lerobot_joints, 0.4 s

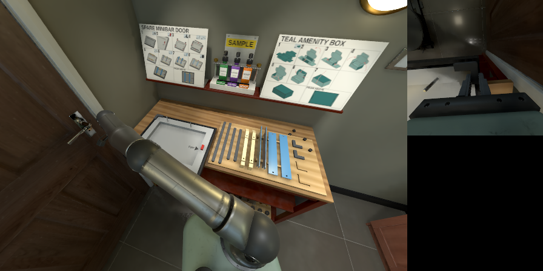R joints -59 68 -26 42 25 74 63, 496 553 62, 0 0 -100, 36 93 0, 16. Torso joints 470. Base. Camera 10 145 698, 65 -4 -75, -6 -100 0
{"j1.pos": -59.2, "j2.pos": 68.0, "j3.pos": -26.1, "j4.pos": 41.6, "j5.pos": 25.1, "j6.pos": 74.3, "j7.pos": 62.9, "grip.pos": 15, "t1.pos": 469.9, "forward.pos": 0.0, "left.pos": 0.0, "turn_left.pos": 0.0}

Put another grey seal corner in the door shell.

{"j1.pos": -59.2, "j2.pos": 68.4, "j3.pos": -26.0, "j4.pos": 41.8, "j5.pos": 25.2, "j6.pos": 73.8, "j7.pos": 63.2, "grip.pos": 0, "t1.pos": 469.9, "forward.pos": 0.1, "left.pos": 0.0, "turn_left.pos": 0.0}
